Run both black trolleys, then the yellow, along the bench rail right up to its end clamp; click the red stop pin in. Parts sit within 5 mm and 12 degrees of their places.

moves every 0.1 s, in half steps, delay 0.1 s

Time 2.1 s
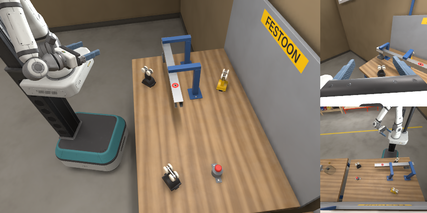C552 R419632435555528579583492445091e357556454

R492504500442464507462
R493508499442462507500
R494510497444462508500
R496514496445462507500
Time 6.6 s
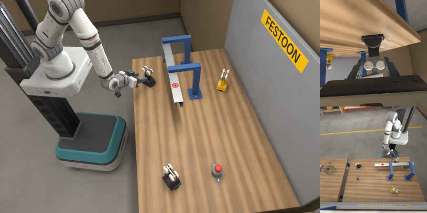C552 R462707468555550567422500563053e415588437

R521532527
R519526526
R518520522
R515516519
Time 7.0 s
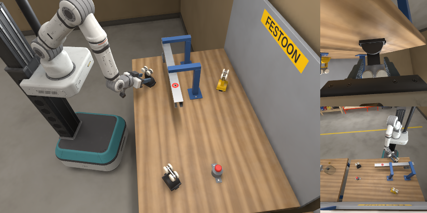C552 R466714473554550568422499563053e421593440

R513512518
R507508510
hold
hold
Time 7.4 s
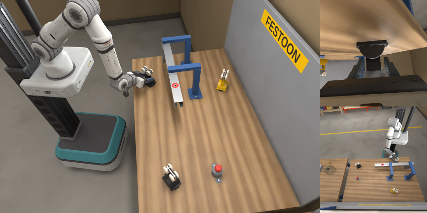C552 R469716476554550567422499563053e423595442

R500498500500500500471
hold
hold
hold
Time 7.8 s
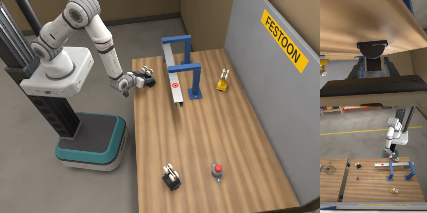C552 R469716476554550567422499563044e423594442

hold
hold
hold
hold
R500484500
